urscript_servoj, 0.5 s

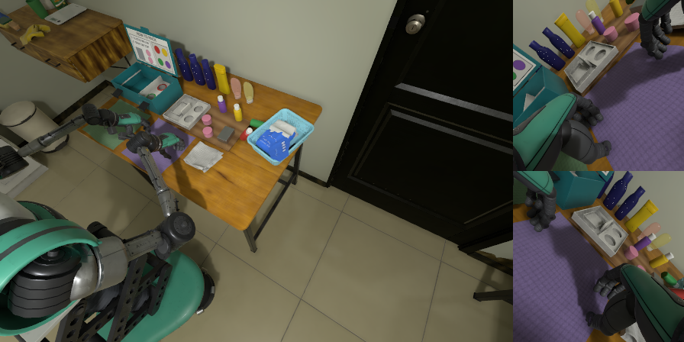R joints 51 13 -56 96 12 -82 50, 541 36 733, -2 1 -100, 99 14 -2, 35, tips 15 22 124, 21 71 125, 4 72 125, -12 72 122, -28 74 110. L joints 34 47 -30 106 41 -64 16, 558 227 731, -1 2 -100, -95 30 1, 35, tips 15 -22 125, 21 -72 125, 4 -71 125, -12 -72 122, -28 -74 109. Torso joints 171. Base. Camera 227 -613 1528, 42 30 -86, 48 -87 -7
servoj([0.8855, 0.2245, -0.9811, 1.6712, 0.2115, -1.4360, 0.8655]) # right
rq_move(162) # right
set_thumb([0.015, 0.022, 0.124]) # right
set_index([0.021, 0.071, 0.125]) # right
set_middle([0.004, 0.072, 0.125]) # right
set_ring([-0.012, 0.072, 0.122]) # right
set_little([-0.028, 0.074, 0.110]) # right
servoj([0.6014, 0.8177, -0.5217, 1.8448, 0.7194, -1.1158, 0.2766]) # left
rq_move(162) # left
set_thumb([0.015, -0.022, 0.125]) # left
set_index([0.021, -0.072, 0.125]) # left
set_middle([0.004, -0.071, 0.125]) # left
set_ring([-0.012, -0.072, 0.122]) # left
set_little([-0.028, -0.074, 0.109]) # left
set_torso([0.171])
set_base([0.000, 0.000, 0.0000])

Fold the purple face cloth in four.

servoj([0.8775, 0.2261, -0.9854, 1.6614, 0.2051, -1.4189, 0.8657]) # right
rq_move(161) # right
set_middle([0.004, 0.071, 0.126]) # right
set_little([-0.028, 0.073, 0.109]) # right
servoj([0.5962, 0.8154, -0.5236, 1.8378, 0.7153, -1.1065, 0.2743]) # left
rq_move(163) # left
set_thumb([0.015, -0.021, 0.125]) # left
set_middle([0.004, -0.072, 0.125]) # left
